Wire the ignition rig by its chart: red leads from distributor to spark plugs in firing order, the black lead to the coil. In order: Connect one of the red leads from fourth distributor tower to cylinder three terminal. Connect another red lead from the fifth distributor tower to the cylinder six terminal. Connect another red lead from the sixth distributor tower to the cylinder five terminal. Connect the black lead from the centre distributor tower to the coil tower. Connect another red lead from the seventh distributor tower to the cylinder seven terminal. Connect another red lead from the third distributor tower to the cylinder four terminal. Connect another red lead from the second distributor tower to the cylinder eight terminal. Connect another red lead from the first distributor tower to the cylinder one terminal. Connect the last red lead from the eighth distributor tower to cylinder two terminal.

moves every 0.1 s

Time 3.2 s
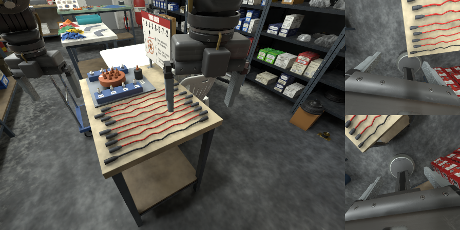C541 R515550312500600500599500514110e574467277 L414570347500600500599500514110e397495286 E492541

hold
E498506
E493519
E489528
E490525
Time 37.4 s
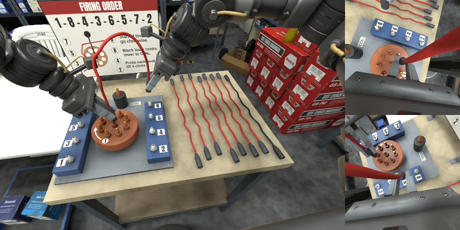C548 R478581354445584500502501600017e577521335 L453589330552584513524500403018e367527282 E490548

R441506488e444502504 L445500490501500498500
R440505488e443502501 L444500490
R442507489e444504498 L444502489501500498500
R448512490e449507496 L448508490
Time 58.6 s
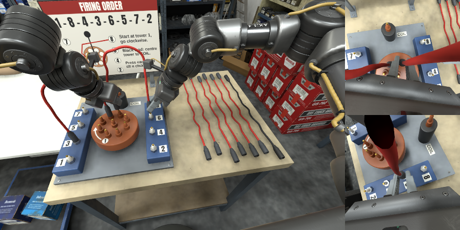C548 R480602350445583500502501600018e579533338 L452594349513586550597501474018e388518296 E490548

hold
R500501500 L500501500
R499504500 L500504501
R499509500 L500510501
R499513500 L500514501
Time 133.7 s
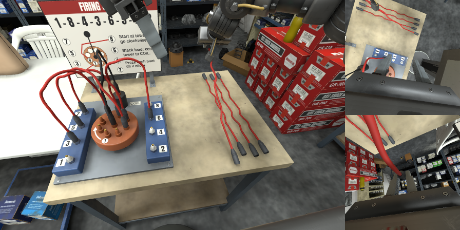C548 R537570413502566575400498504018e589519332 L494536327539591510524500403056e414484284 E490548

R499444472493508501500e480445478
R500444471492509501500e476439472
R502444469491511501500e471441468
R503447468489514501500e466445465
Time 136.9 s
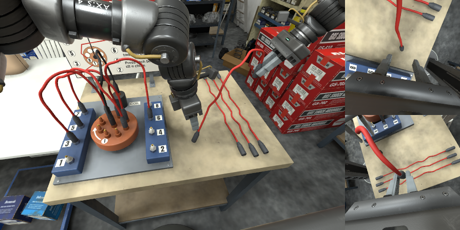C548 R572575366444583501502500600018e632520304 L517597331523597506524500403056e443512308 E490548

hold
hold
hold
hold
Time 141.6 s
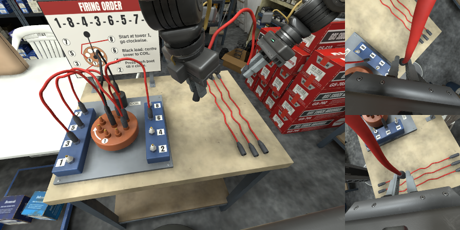C548 R558575364445584501502500600018e630520307 L517562327530592523565498424018e436495298 E490548

R442500485 L471465495503489498500
R441500483499500500500 L465471495503490498500
R442499480e480495516 L458480495503490499500
R443499478e478493516 L451487496503490499500
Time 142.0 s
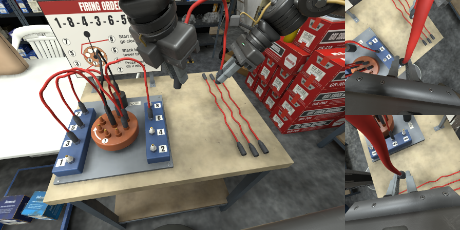C548 R536575357446584500502501600018e623519313 L502552325528591532575500434018e424489291 E490548

R444499477e476492516 L446493497503491499500
R445500476e473492517 L444497497502492499500
R445500476e468492518 L443499498502492499500
R445499476e465491518 L443500498502492499500
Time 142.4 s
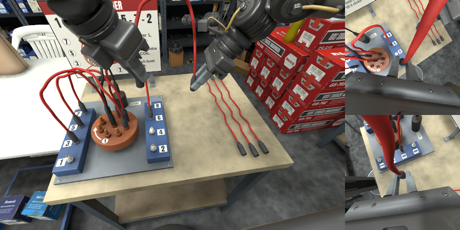C548 R514575347446584500502501600018e612516320 L480550324526589538582501443018e405489285 E490548

R446499475e461491518 L443500497503492499500
R446500475e458490516 L443501496502492499500e453507473
R446502475e454491515 L442505497502491499500e454506466
R448504477 L444512497502492499500e457510468
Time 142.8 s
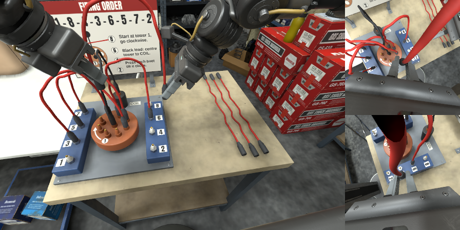C548 R493575338446584500502501600018e595512326 L458552323523587544588501452018e386492275 E490548

R459508481 L455526497502493499500e464518482
R471513487 L467541499501495500500e472526497
R486518494 L482552504501496500500e485528512
R496522499 L492555509500497500500
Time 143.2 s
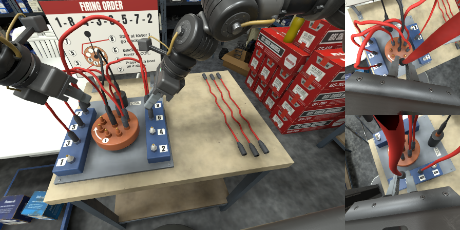C548 R483581333445584500502501600018e583512330 L446568323521586547591501459018e374501272 E490548

R501525500 L493548519500494500500
R501528500 L488540530500491500500
R500527500 L483532537500489500500
R500527500 L482531537500490500500
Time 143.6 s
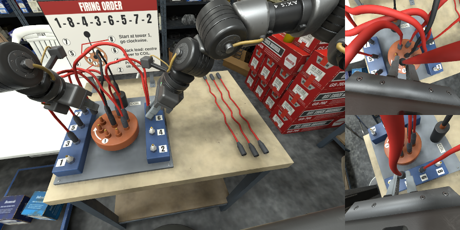C548 R482592333445584500502501600018e582519334 L441584335515586548595500469018e374513281 E490548

R501529500 L487530528501493500500e501521514
R501531499 L494529515
R501521499 L498519505501499501500
L500508501
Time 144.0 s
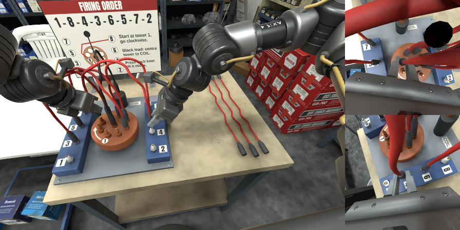C548 R483601333445584500502501600018e581527336 L438594340512586550596501474018e374520286 E490548

R500500500
hold
hold
hold
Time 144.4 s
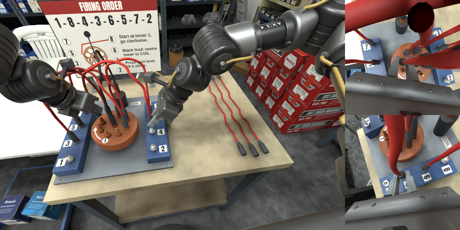C548 R483602333445584500502501600018e581527337 L438594341512586550596501474018e374520286 E490548

hold
L500499500
hold
R499499500
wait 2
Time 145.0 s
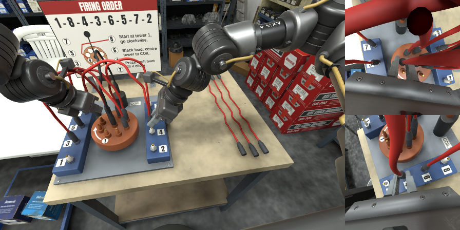C548 R482601333445584500502501600018e580527337 L438594341512586550596501474018e374520286 E490548

hold
R501502499 L501502500
R502505499 L501505500
R502510500e499503501 L501510500
R501513500 L500513500
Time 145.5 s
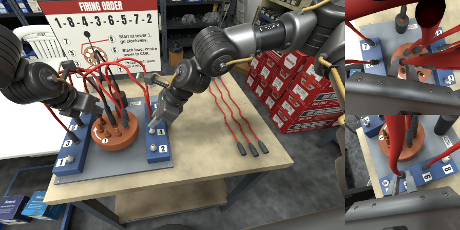C548 R483603333445584500502501600018e580528337 L438596341512586550596501474018e374522287 E490548

R499516500 L500516500
R500518500 L500518499
R500519500 L500518500
R500520500499500499500 L500520500
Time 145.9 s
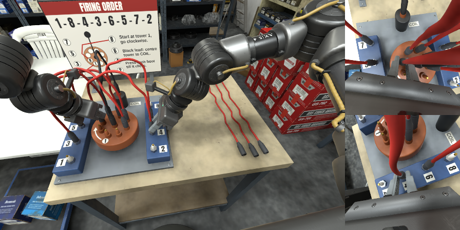C548 R482609334445583501502500600018e580532339 L438601341512585551596502474018e374526289 E490548

R501517500 L500517500
R501513500 L500514500497500499500
hold
hold
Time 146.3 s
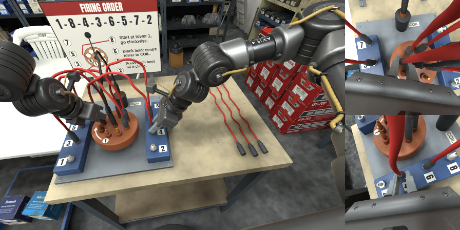C548 R482610334444583501502500600018e580534339 L438603342513585552597501474018e373528290 E490548

hold
R501506500 L500507500
R501501500498500498510 L500501500497500500510
R501500500499500498507 L500500500497500500507
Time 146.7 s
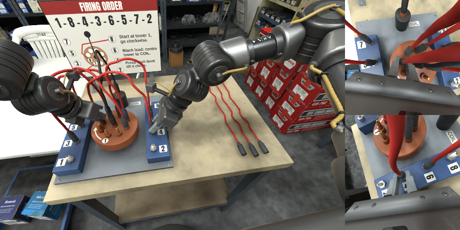C548 R483610333445583500502501600018e580533338 L438602341513585551597501474019e374527289 E490548

hold
hold
R502496499 L500496497
R513480500 L498482490498500501500
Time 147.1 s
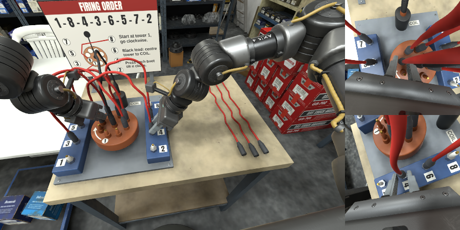C548 R483609333445584500502501600025e580532338 L438601340513586549597501474025e374526289 E490548

R524464502501499499505e526472486 L496466480496501502500e499469484
R528461510505495496500e523466484 L502458470496505502500e497464478
R525472517509490492500e509469487 L508460464497509501500e496469477
R519482525511488490500e499474491 L512464463498513500500e495473476
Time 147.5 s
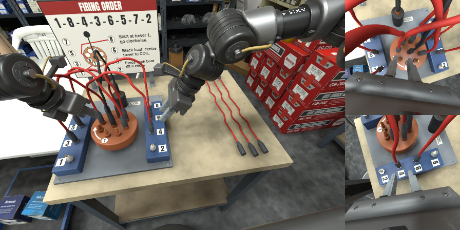C548 R493596338451587503494493600030e587521333 L439586329515588544594501467025e372515282 E490548

R515488528512487489500 L513464466499514500500
R515489528513487489500 L511459474500511500500
R517488527513487489500 L508453484500506500500
R518487528513487489500 L505448492500503500500
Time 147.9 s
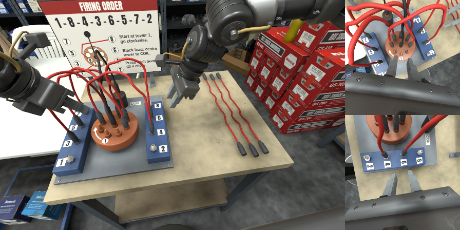C548 R500591349463592510474479594030e585513330 L443569320520588542589501455025e371505272 E490548

R516488528513488489500 L502448497
R515488529513488489500 L501448501e507476481
R515488529513487489500 L503449502499501500531e511475483
R516488528512487489500 L513455502499506501500
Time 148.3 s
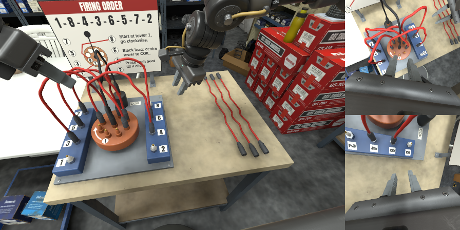C548 R506586360474594521454469583030e582506327 L445549319521589541588501453034e374495264 E490548

R517489528513487489500 L524463503499511501500
R518492530513487489500e492487493 L533478505499515501500
R518495532513488489500 L536492506499517501500
R518499533513488489500 L538500506499518501500
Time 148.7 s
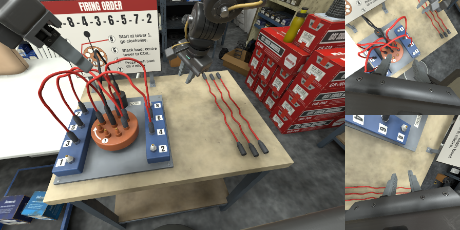C548 R512583372483593533436464568030e579501325 L457541321527590535577501436056e382489267 E490548

R518502533513487489500 L538500506499519500500
R519506534513487490500 L538500505499518500500
R520509535513487490500 L539500505499518501500
R521512536513487489500 L539500505500518501500e527495517
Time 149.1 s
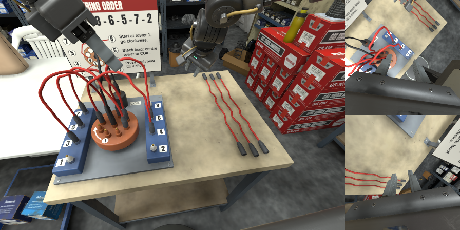C548 R520586386489588547420464548030e578503326 L472541323534591526559501419056e392489276 E490548

R522515536513487489500e508520511 L538500505499518501500
R522519537513487489500e514531515 L537500504499518500500
R521521538513488490500e519539516 L537501505499518500500
R522521539513488490500e518536513 L538501506499518501500
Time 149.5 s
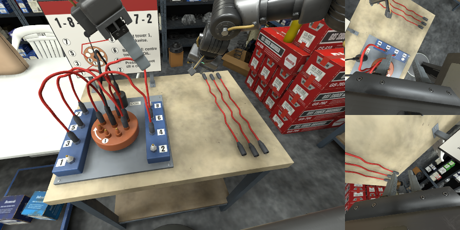C548 R528593401492580560409470528030e583513331 L487541325538591515537500407056e403487282 E490548

R523521539513487489500 L536500505499517501500
R522520538513487489500e516530507 L523500502500511500500
R521521537513487489500e517532506 L509500500
R520521537513487489500e519538506
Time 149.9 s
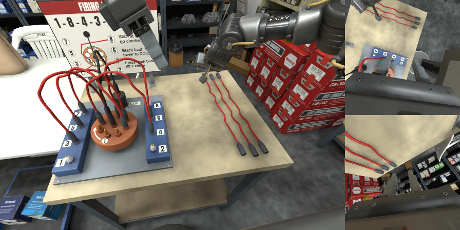C548 R537602416492570571402482507030e588526334 L495541326539591510524500403056e412487286 E490548

R520520538514487489500e518536504 L498499500500500500500
R521521538513487490500e518537502
R520521537513487491500e513534502
R514521533510490493500e504532504
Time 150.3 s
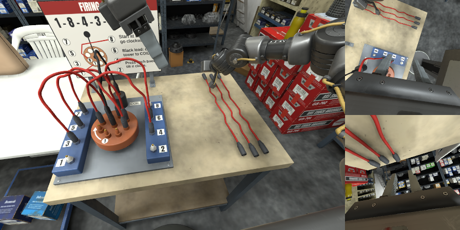C548 R545610431488559580401496488030e594539336 L495541326539591510524500403056e412487286 E490548

R507521527507493495500e495526505
R500513517
hold
hold
